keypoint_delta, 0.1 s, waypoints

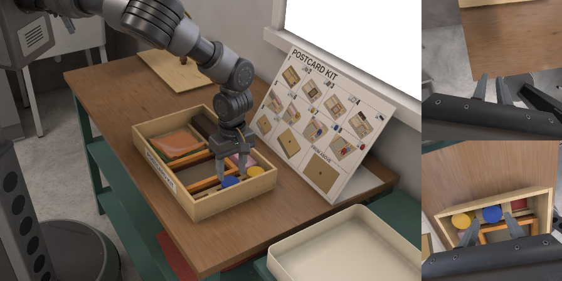R 51 751 895, 0 100 -1, -86 0 -50, 54. L -522 637 1587, 26 97 4, 16 0 -99, 20. Base. Camera 842, 0 59 81, 100 0 0

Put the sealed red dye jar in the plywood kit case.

R502486512498501501499501499 L500500499499501503498500503 B500500501
